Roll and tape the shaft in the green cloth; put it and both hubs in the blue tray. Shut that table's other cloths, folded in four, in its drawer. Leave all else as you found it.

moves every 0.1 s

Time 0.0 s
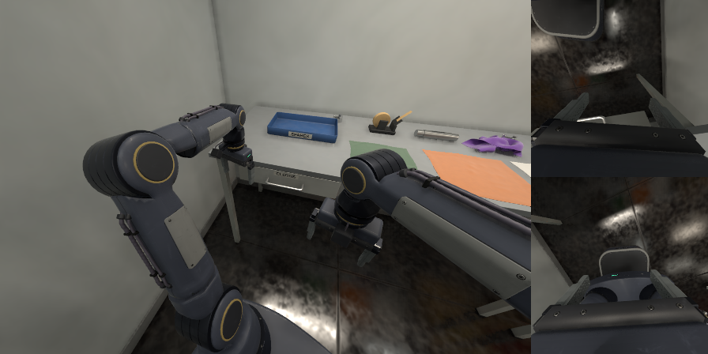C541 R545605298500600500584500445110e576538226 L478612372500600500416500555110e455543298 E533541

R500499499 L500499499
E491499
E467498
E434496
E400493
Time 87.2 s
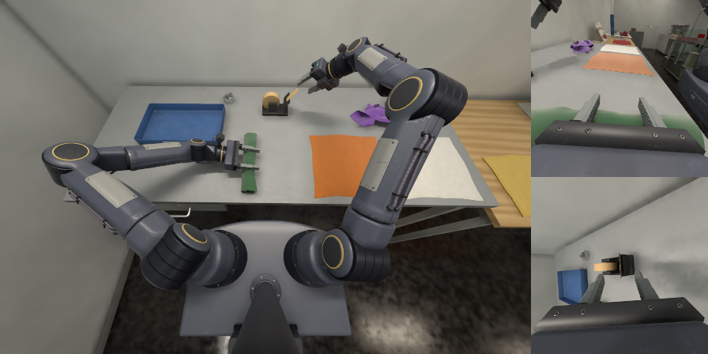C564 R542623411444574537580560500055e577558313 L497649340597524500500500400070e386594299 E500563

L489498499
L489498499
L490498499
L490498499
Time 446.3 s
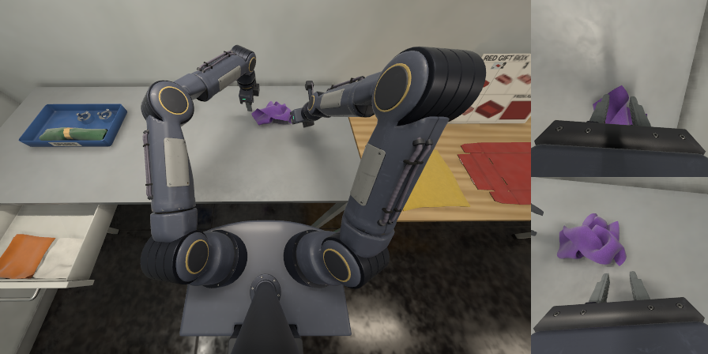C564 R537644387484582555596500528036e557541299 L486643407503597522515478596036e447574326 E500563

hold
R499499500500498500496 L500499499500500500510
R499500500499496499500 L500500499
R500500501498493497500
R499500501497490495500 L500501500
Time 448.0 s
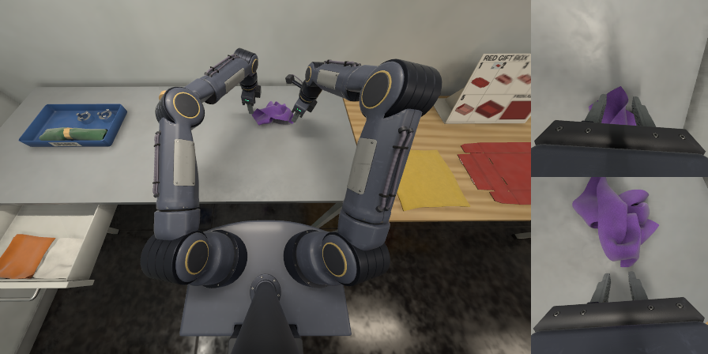C564 R536646393485597518545490589032e561554313 L488648409503598518515482597046e451580329 E500563

R501500504494483493500 L502504501499500500500
R500501503495483492500 L500503500
R500501503495484493500 L500502500499500500500
R500500504495484493500 L501502500
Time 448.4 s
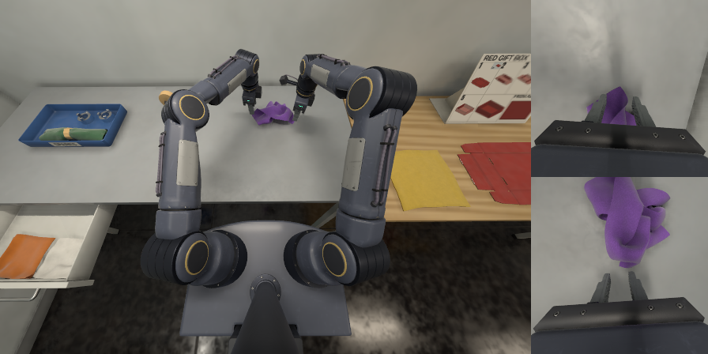C564 R537647395492599507522495598032e558560318 L488650410502599516515483598046e453582330 E500563

R501500504495485494500
R500500503496488495500 L500500500500500500500
R500499501498492496500 L499500499
R500499500499495497500
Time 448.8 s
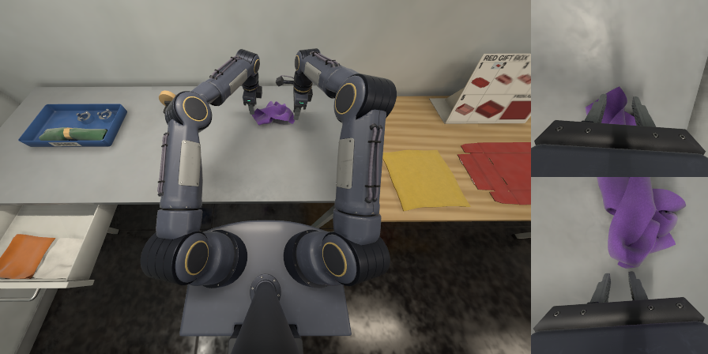C564 R537647396499600500504500600032e554566322 L489650410502599516515484598046e454584330 E500563

hold
R500500499500499500500 L500499499
R500500499
hold
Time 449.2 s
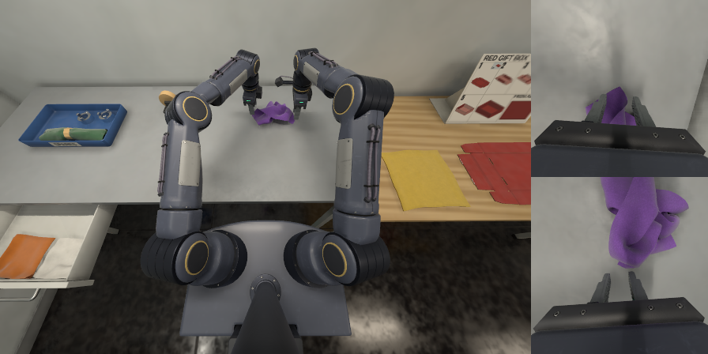C564 R537647396500600500501500600032e554566322 L489650410502599516515484598046e454584330 E500563

hold
R499503499 L500502499
R499508500 L501504500
R498514501 L501508500
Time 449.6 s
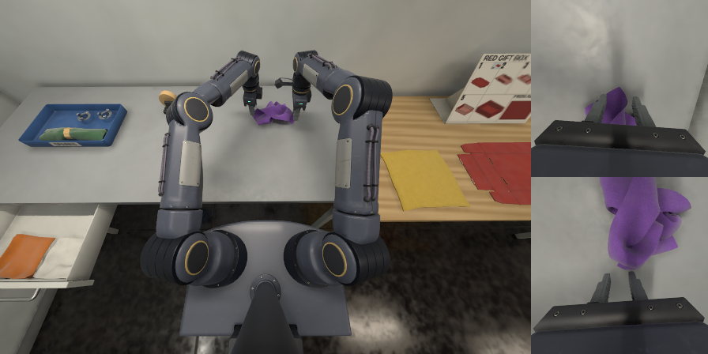C564 R537649397500600500501500600032e554567323 L489652411502599516515484598046e454584330 E500563

R498518502 L502510500
R498518501 L501510500
R498515500 L501508500
R498511500 L500507500
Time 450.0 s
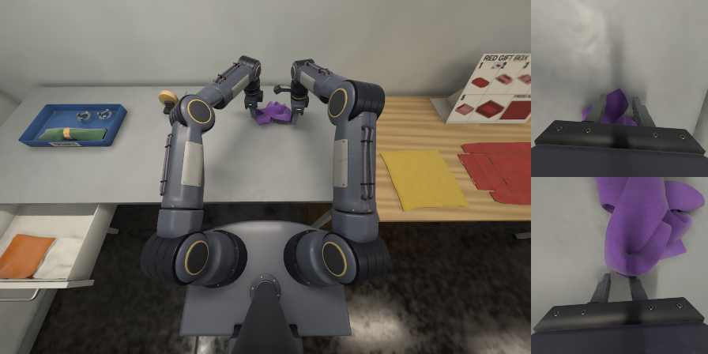C564 R536656398500600500501500600032e553571325 L490656411502599516515484598046e455587331 E500563

R499509499 L500506499
R500508499e495506503 L500505499
R500506499 L500503499
hold
